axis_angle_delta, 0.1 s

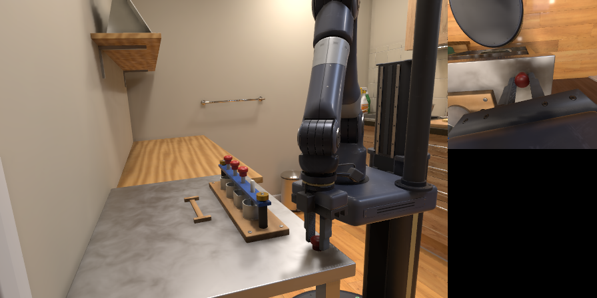R 321 257 22, 0 0 -100, -20 98 0, 29. Base. Camera 644 725 342, -26 -95 -20, -96 27 -6

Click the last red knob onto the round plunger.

position: 0.0 0.0 1.2; gripper: 0.0
base: 0.0 0.0 0.0
